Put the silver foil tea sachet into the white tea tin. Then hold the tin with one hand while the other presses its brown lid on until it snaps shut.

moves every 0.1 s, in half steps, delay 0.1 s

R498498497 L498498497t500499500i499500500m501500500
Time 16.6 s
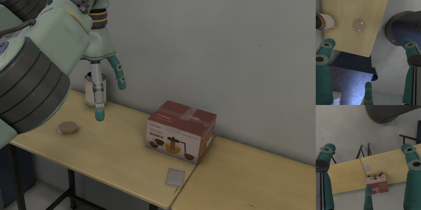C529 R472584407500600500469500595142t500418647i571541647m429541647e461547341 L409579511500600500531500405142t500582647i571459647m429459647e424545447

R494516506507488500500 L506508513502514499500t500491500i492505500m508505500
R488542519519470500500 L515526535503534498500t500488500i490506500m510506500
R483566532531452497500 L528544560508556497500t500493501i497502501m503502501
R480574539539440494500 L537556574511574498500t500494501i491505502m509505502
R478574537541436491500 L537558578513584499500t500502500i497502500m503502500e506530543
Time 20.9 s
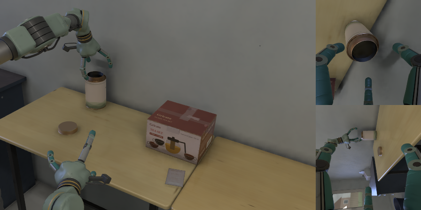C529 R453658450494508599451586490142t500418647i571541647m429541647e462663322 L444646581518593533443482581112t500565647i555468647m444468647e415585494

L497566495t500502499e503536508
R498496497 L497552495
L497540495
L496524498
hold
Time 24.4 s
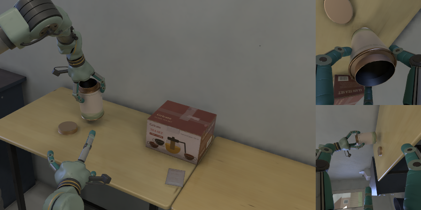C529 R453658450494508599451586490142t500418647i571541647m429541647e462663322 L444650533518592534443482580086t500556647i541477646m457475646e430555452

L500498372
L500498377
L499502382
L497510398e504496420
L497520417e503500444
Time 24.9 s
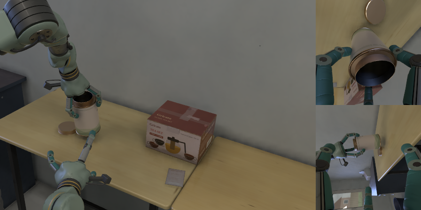C529 R453658450494508599451586490142t500418647i571541647m429541647e462662322 L445650506518592534443482580086t500556647i540477646m457475646e434553428

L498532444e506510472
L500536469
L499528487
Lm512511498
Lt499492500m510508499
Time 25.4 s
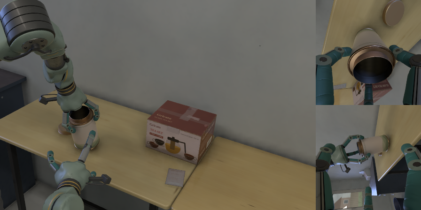C529 R453658450494508599450586490142t500418647i571541647m429541647e462662322 L445657496518593533443482580084t500556647i540477646m458477646e435555424

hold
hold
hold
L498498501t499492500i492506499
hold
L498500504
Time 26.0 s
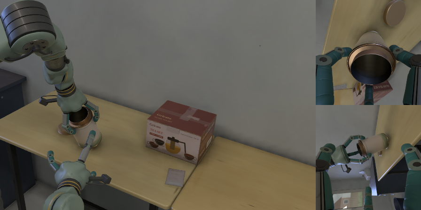C529 R453658450494508599451586490142t500418647i571541647m429541647e462662322 L445657496518593533443482580084t500556647i540477646m458478646e435555424

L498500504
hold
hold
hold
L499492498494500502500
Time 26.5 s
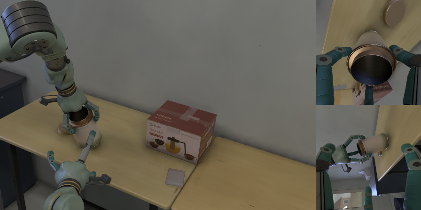C529 R453658450494508599451586490142t500418647i571541647m429541647e462662322 L445657497518593533443482581084t500556647i540478646m458478646e435555425

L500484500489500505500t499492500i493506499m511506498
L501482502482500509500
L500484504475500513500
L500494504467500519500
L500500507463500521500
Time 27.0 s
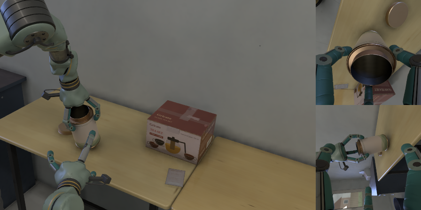C529 R453658450494508599451586490142t500418647i571541647m429541647e462662322 L446655497511598519444491583084t500556647i541478646m459477646e434553431

L499506506467500519500
L499508506474500514500
L498508501485500510500
L497508499
L496508498498500501500
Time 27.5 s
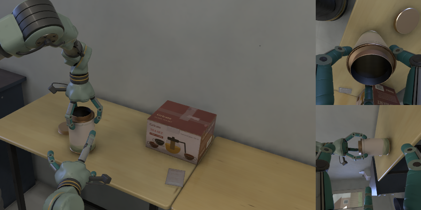C529 R453658450494508599451586490142t500418647i571541647m429541647e462663322 L445658498500600500445500583084t500556647i541478646m459477646e435558440

L498506497
L499504498
L499500498e500502507
hold
Lt499492500i492504500m510508499
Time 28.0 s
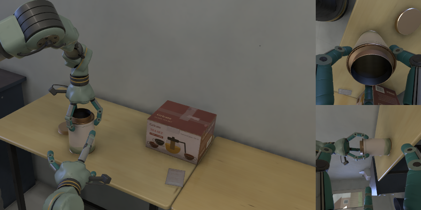C529 R453658450494508599451586490142t500418647i571541647m429541647e462662322 L445659498500600500445500583084t500556647i541478646m459477646e435558441

hold
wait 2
L499496498t500496500i496502499m505504499
L499490498t500499500i500500499m501500500
L499478498t500502500i501499500m499499500
L497462499t500503500i502499500m498499500
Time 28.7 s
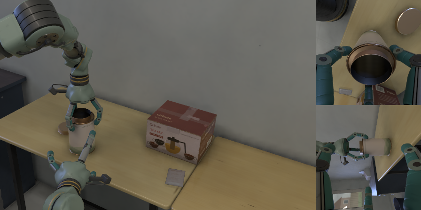C529 R453658450494508599451586490142t500418647i571541647m429541647e462662322 L445658498500600500445500583087t500557647i543477646m458476646e435557441

L497444499t500504500i503498500m497499500
L496434498t500507500i509494500m490494500
L499448498t500505500i509494500
Lt500501500i506495500
Lt500496500m498498500
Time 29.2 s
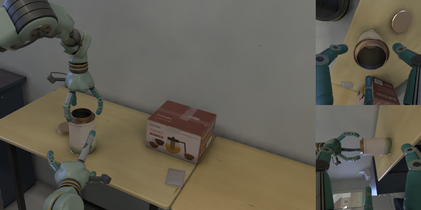C529 R452658450494508599451586490142t500418647i571541647m429541647e462662322 L445647498500600500445500583106t500564647i551471647m448471647e432552438

hold
hold
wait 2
L498496497
L497496495
hold
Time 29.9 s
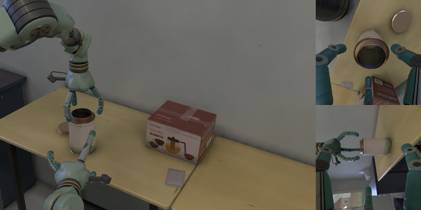C529 R453658450494508599451586490142t500418647i571541647m429541647e462662322 L445647498500600500445500583104t500560647i552471647m448470647e432552438

hold
hold
L527484516501510497500t500495500i496502500m504502500
L556470533501522497500t500487500i489506500m510506500
L593466536503540493500m510506500
L612476520506552491500i490506500m510506500e519536519
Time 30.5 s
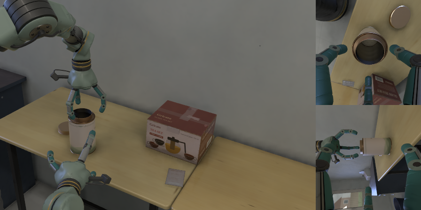C529 R453658450494508599451586490142t500418647i571541647m429541647e462662322 L451644501501600500452500588089t500552647i545474647m454473647e432553441

L623494489509564487500t500496500i490506500m510506500e532548491
L621510464509570487500t500496500i490506500m510506500e536552478
L617522443511574488500t500489500i489506500m511506500e531542471
L610530435513576487500t500488500i489506500m511506500e529544463
L607534430516576488500t500488500i490505500m511506500
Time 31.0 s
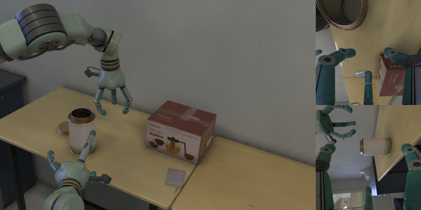C529 R453658450494508599451586490142t500418647i571541647m429541647e462662322 L478646496510599504501496600059t500541647i531482647m468482647e438562437

L605536429518578487500t500488500i495503500m505503500
L606536428520578487500t500494500i496502500m504502500
L606536431521576489500t500494500i498501500m502501500e524556471
L606536431522574491500t500497499i495503499m505503499e526566474
L605538429524572492500t500499500i499501500m501500500
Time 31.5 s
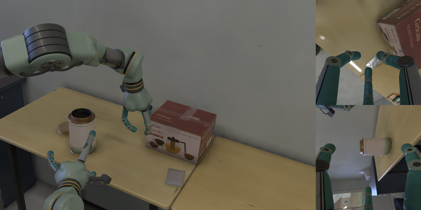C529 R453658450494508599451586490142t500418647i571541647m429541647e462663322 L503654481522597508556481581037t500527647i523487647m477487647e444573429

L601544432524568492500t500499500
L594550436522562493500i502499500m499499500e524592492
L580560447519552493500
L564566455517544494500
L540566473511528495500
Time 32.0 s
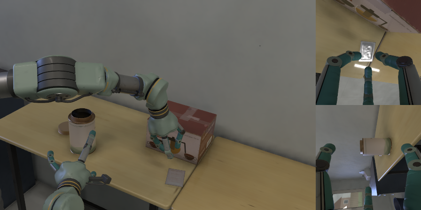C529 R453658450494508599451586490142t500418647i571541647m429541647e462663322 L525666467531594511585467541036t500526647i522487646m478487646e448590427

L518558487e509570514
L502538496e503548508
hold
hold
hold
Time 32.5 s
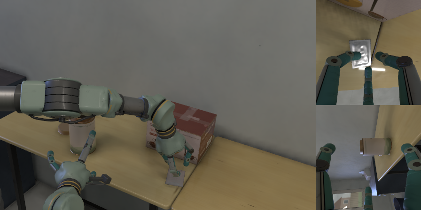C529 R453658450494508599451586490142t500418647i571541647m429541647e462663322 L529676465533594512588465532036t500526647i523487646m478487646e449599427

hold
hold
L497496502
L495496503
hold
hold
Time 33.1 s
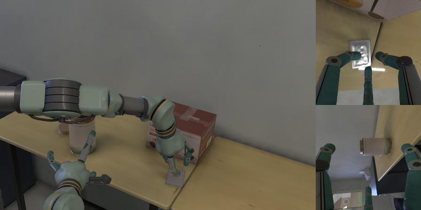C529 R453658450494508599451586490142t500418647i571541647m429541647e462663322 L529676465533594512588465532036t500526647i523487646m478487646e449598427

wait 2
L497500499
L497506499502500499500
L497510499
L496510498
L498508497
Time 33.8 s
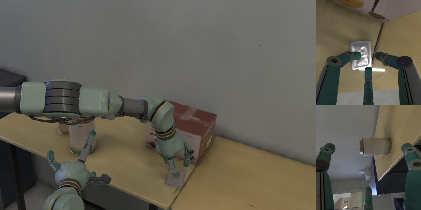C529 R453658450494508599451586490142t500418647i571541647m429541647e462663322 L530677465534593512588464532036t500526647i523487646m478487646e449600427

L496510498501500497500
L496510498
L496510498
L498510497
L499510498
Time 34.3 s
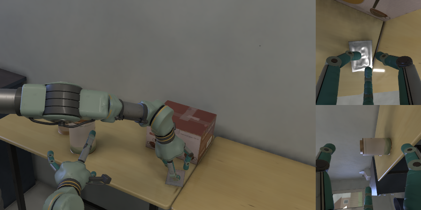C529 R453658449494508599451586490142t500418647i571541647m429541647e462663322 L530680464535593513587463532036t500526647i523487646m478487646e449601427

L497510499
L497508499501500497500
L497506499
L496504498
L496502498
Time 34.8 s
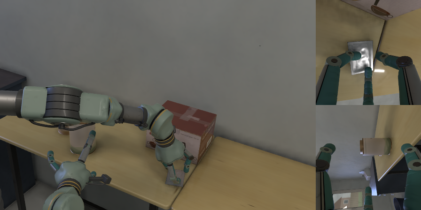C529 R453658450494508599451586490142t500418647i571541647m429541647e462663322 L530683464536593513587462532036t500526647i523487646m478487646e449603427

L496502500
L497502499
L496502500
L496502500
L496502500
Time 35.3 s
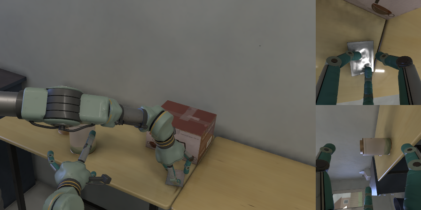C529 R453658450494508599451586490142t500418647i571541647m429541647e462663322 L530684464536593513587462532036t500526647i523487646m478487646e449604427

L496504500
L494496499
hold
Li500499501m499499501
L497496499
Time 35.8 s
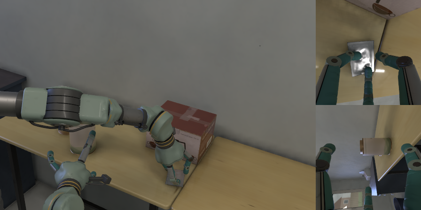C529 R453658450494508599450586490142t500418647i571541647m429541647e462663322 L530684464536593513587462532035t500526647i523487646m478487646e449604427

hold
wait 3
L488500503498498504500
L480500506497498507500
L469500510496498512500
L463500512496498512500
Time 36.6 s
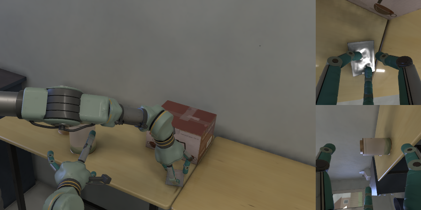C529 R453658449494508599451586490142t500418647i571541647m429541647e462663322 L529684465533594512588465533034t500526647i521488646m477487647e449604428

L456500513495498515500i502498500
L455500514493500516500
L453500515493500516500i503497501
L451500516493500516500
L451500516493500516500
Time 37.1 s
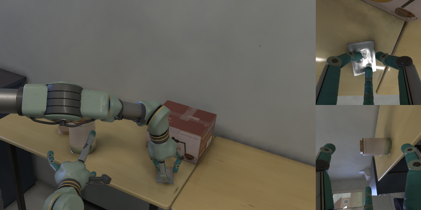C529 R453658449494508599451586490142t500418647i571541647m429541647e462663322 L520684468522597508591476535034t500526647i521488646m477488647e449601430

L453500515495500518500i503497501
L456500516493500516500m500498500
L459500514495500515500
L463500512496500512500i503498501
L469498508497500511500m500498501
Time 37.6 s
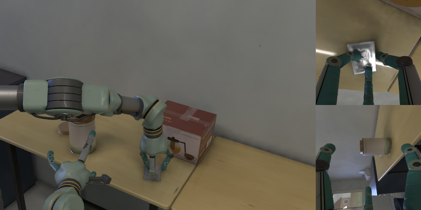C529 R453658450494508599451586490142t500418647i571541647m429541647e462663322 L510685471510599504593489535035t500526647i522487646m478488646e449600432

L476486503498500508500
L483474496497500507500i503498502
L486468481497500507500
L483468468497500507500i499501500m500501500
L478476462498500508500i498502499
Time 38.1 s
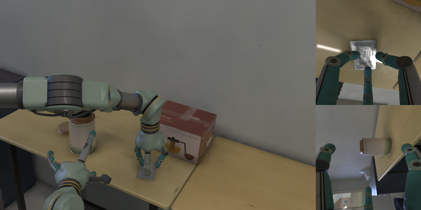C529 R453658450494508599451586490142t500418647i571541647m429541647e462663322 L506681470504600501593496536038t500526647i525485648m477486647e449596430

L480480465497500507500
L486488478i498501499
hold
Li499500500
hold
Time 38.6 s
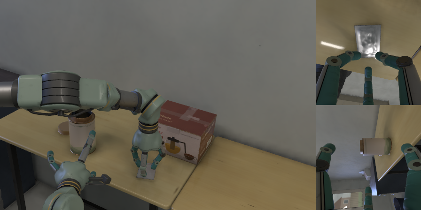C529 R453658450494508599451586490142t500418647i571541647m429541647e462663322 L503678465500600500593500536036t500526647i522487647m477487647e449593426

L497496499
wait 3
L498498497
hold
hold
L497496499
hold
hold
L496516498501498502500t500508500i507496500m493497500
L495534496501496502500t500517500i514492500m486492500
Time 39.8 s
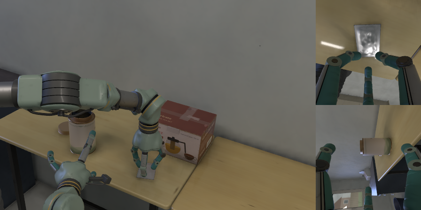C529 R453658450494508599451586490142t500418647i571541647m429541647e462663322 L503678465500600500593500536036t500526647i523487647m477487647e449594426

L495542496499494503500t500523500i520489500m480489500
L497534495t500518500i516491500
L498518497m490494499
L496508498
hold
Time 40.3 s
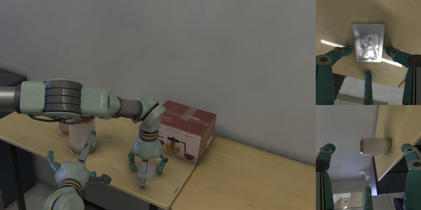C529 R453658450494508599451586490142t500418647i571541647m429541647e462663322 L503685464499600500592501538082t500551647i542476647m459476647e449599427

Li502499500m497498500
Li503498500m497498500
Lt500496500i497502500m503502500
L496498500t500495500i496502500m504503500
L496494500
Lt500495500i496502500m504502500
Lt500495500i496502500m504502500
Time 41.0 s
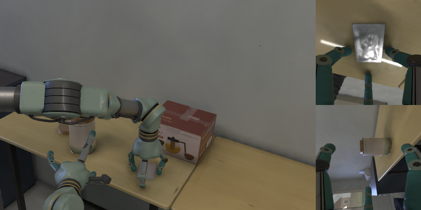C529 R453658450494508599450586490142t500418647i571541647m429541647e462663322 L503685464499600500592501538076t500547647i540477647m460477646e449599427

Lt500495500i496503500m504502500
Lt500495500i496503500m504502500
Lt500495500i496503500m504502500
Lt500495500i495502500m504502500
Lt500494500i495502500m504502500
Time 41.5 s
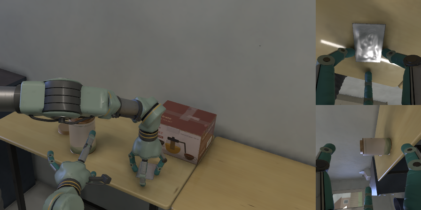C529 R453658450494508599451586490142t500418647i571541647m429541647e462663322 L503685464499600500592501538063t500539647i534481647m465480646e449599427

Lt500494500i495502500m504502500
Lt500494500i495503500m504502500
Lt500494500i495503500m504502500
Lt500494500i495503500m504502500
Lt500494499i495503499m504502500
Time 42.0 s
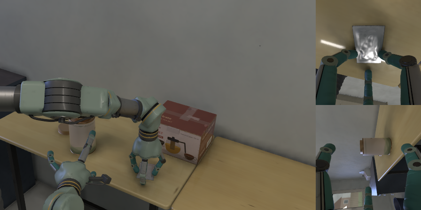C529 R453658450494508599451586490142t500418647i571541647m429541647e462663322 L503685464499600500592501538049t500531647i528483647m471483646e449598427

Lt500493499i495504499m504503500
Lt500494499i495503499m504503500
Lt500495500i496503500m504503500
Lt500496500i497502500m504502500
Lt500496500i497502500m504502500
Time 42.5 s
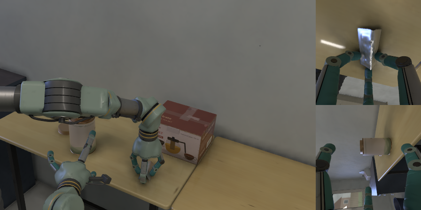C529 R453658450494508599451586490142t500418647i571541647m429541647e462663322 L503685464499600500592501538034t500522646i522487646m477487646e449599427

Lt500496500i496502500m504502500
Lt500496500i496502500m504502500
Lt500496500i496502500m504502500
Lt500495500i496503500m504502500
Lt500495500i496503500m504503500
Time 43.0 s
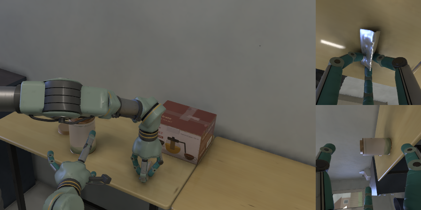C529 R453658450494508599451586490142t500418647i571541647m429541647e462663322 L503685464499600500592501538023t500517646i517490647m482489647e449599427

Lt500495500i496503500m505503500
Lt500495500i495503500m505503500
Lt500495500i495503500m505503500
Lt500495500i495503500m505503500
Lt500495500i494503499m506503499
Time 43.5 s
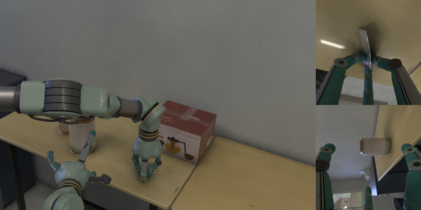C529 R453658450494508599451586490142t500418647i571541647m429541647e462663322 L503685464499600500592501538009t500509647i512493647m487493647e449599427

L497496499t500495500i494503499m506503499
L497488499t500494500i493503499m506503499
L497478499t500493499i497502499m506504499
L497464499t500497498m507504498
L497456499t500492496i492506496m507505496
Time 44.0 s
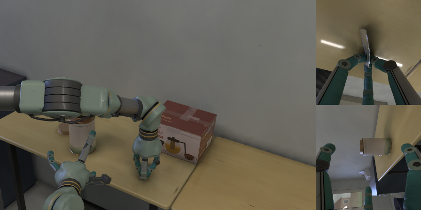C529 R453658450494508599451586490142t500418647i571541647m429541647e462663322 L503683464499600500592501538005t500507649i510493649m490493649e449597426

L497454499t500488494i488508493m512507493
L497458499t500487494i487509493m514507492
L496472498
hold
hold
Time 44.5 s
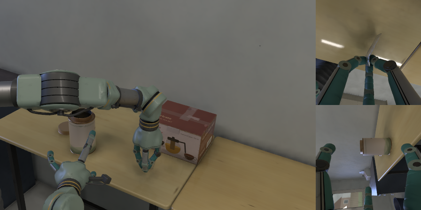C529 R453658450494508599451586490142t500418647i571541647m429541647e462663322 L503675464499600500592501538004t500508649i505492647m488496649e449592425

hold
hold
hold
L497498499
hold
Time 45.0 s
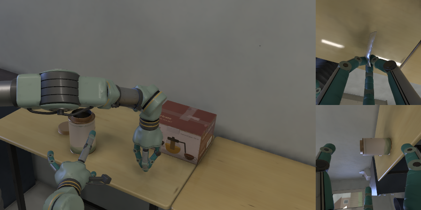C529 R453658450494508599451586490142t500418647i571541647m429541647e462663322 L503675464499600500592501538004t500508649i504492647m488496649e449592425

hold
L496498500
hold
hold
L497492499
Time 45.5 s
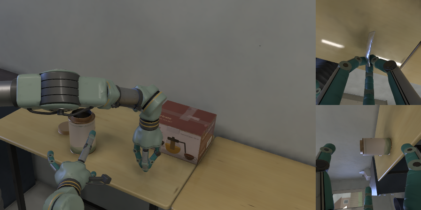C529 R453658450494508599451586490142t500418647i571541647m429541647e462663322 L503675464499600500592501538004t500508650i504492647m488496649e449592425

L497462499496496498500t500487494i493509495m514505493e497478514
L494426502492492495500i494509495
L485392510484480489500t500488494m513505494
L470378516475470483500i494509496
L452380528466462479500
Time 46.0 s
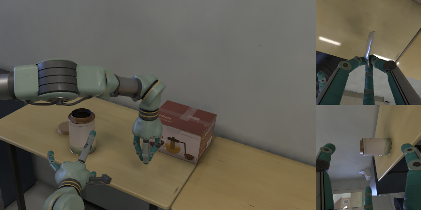C529 R453658450494508599451586490142t500418647i571541647m429541647e462663322 L502662465503600494589500545004t500508650i504492647m488495649e446579426

L434390537460460478500i495509496m512505494
L418410547455458481500t500489494e461416558
L410426552454458484500e460432568
L403442556452460488500e466456573
L399452557450462489500t500489495e472476579
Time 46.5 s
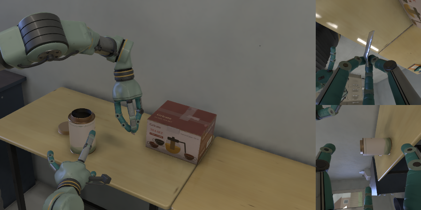C529 R453658450494508599451586490142t500418647i571541647m429541647e462662322 L487641473524591468571506570004t500508649i505492647m488495649e437559438

L395456559449462490500e473490588
L393458563447464491500e457486605
L391460564448468493500e437478622
L392464561450472496500e423476629
L400472556456476497500
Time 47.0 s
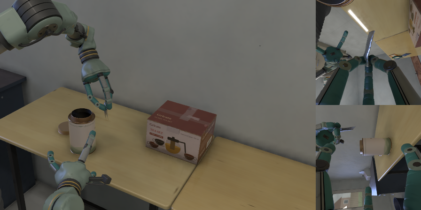C529 R453658450494508599451586490142t500418647i571541647m429541647e462663322 L464631486543571444551532580004t500507649i505492648m489494649e425554461

L412482548464482499500
L434500534477490500500
L454514522488496500500m511506494
L476516508496498500500
L489508502
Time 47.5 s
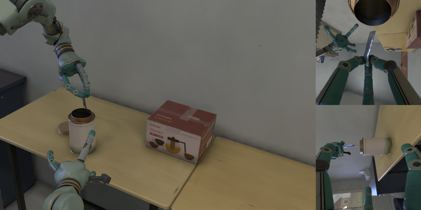C529 R452658450494508599451586490142t500418647i571541647m429541647e462662322 L448630495550558436542548577004t500507649i506491648m489494649e414554477

hold
hold
hold
hold
L501496497
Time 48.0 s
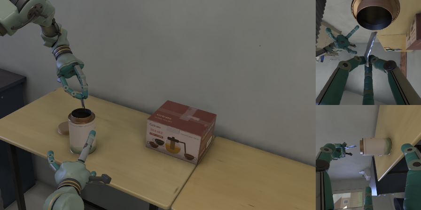C529 R453658450494508599451586490142t500418647i571541647m429541647e462662322 L448631496551557436542549577004t500507649i506491648m489494649e414554477

hold
hold
L500496496
hold
hold
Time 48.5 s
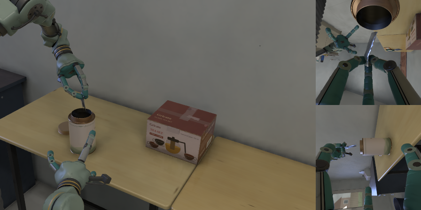C529 R453658450494508599451586490142t500418647i571541647m429541647e462663322 L448631496551557436542549577004t500507649i506491648m489494649e414554477

hold
hold
hold
hold
L501516497498496504500
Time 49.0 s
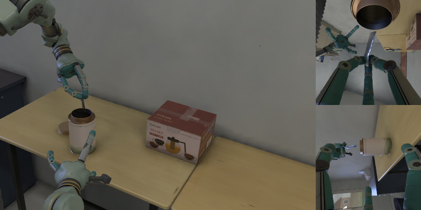C529 R453658450494508599451586490142t500418647i571541647m429541647e462663322 L448631495551557436542549577004t500507649i506491648m489494649e414554477

L502536496494494506500
L498550501494494506500
L492552510
L486546516499498503500
L484538515
